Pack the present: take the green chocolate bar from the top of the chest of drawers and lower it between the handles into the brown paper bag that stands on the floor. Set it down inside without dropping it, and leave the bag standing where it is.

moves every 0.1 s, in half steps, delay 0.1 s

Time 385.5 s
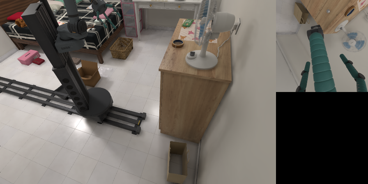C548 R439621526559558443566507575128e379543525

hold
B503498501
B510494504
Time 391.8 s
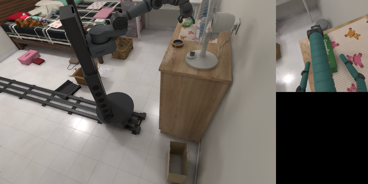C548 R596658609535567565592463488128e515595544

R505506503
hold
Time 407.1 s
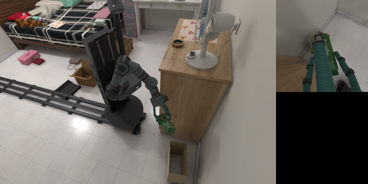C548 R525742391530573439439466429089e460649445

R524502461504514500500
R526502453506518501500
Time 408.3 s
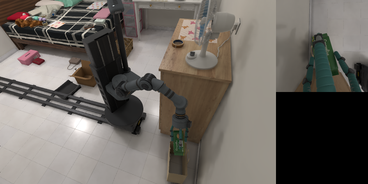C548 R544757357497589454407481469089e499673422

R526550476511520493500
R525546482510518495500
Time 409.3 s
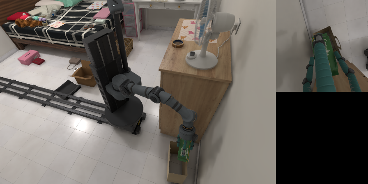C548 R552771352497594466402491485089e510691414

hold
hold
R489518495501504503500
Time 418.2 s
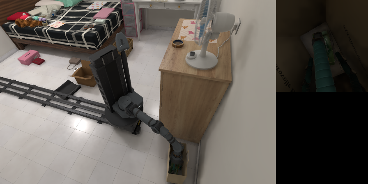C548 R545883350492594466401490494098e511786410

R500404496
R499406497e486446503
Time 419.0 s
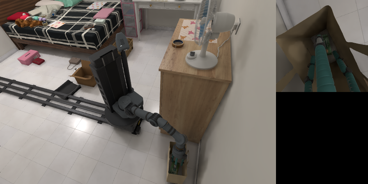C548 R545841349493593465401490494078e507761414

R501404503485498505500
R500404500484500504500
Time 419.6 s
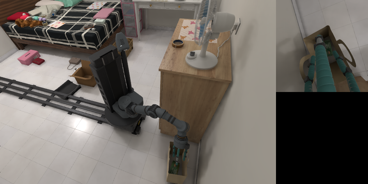C548 R545809350490586450401486495078e506747424

R502404501482500506540
R495406509486500503540
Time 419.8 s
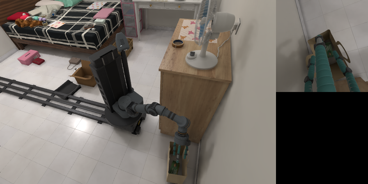C548 R546799351489582444401484496078e507745427

R486408519489500503540
R477420526492500502540
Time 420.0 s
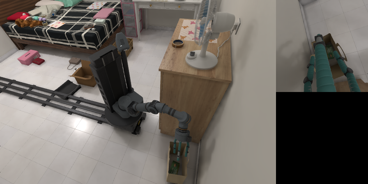C548 R545788352488579440402483496090e506741430

R476434532496500502534
R473452528
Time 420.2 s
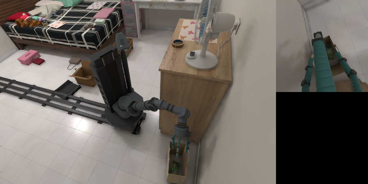C548 R542780355488578438402482496107e503736433

R481464524
R488480516
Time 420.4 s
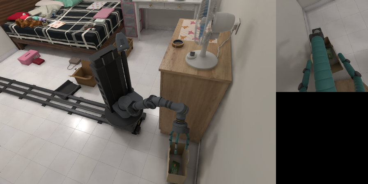C548 R539775358488578438402482496125e501734435

R496492507
hold
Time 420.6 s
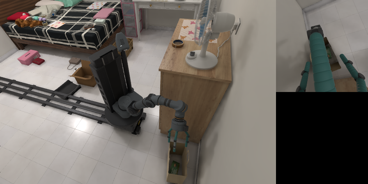C548 R538773360488578438402482496128e501733436

hold
hold
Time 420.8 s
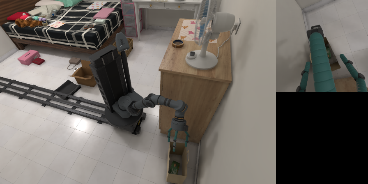C548 R539773359488578438402482497128e501733436

hold
hold
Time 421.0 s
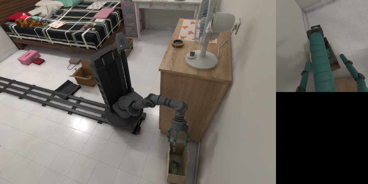C548 R539773359487578438402482497128e501733436

hold
hold
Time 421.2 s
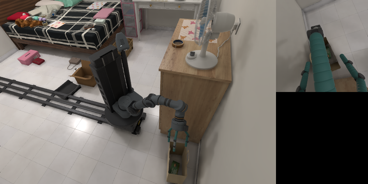C548 R538773359487578438402481497128e501733436

hold
hold
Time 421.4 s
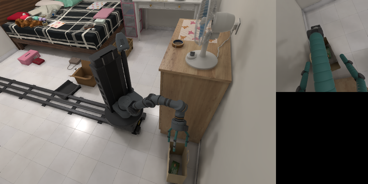C548 R539773359487578438402482497128e501733436

hold
hold
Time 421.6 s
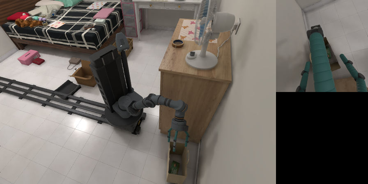C548 R539773359487578438402482497128e501733436

done
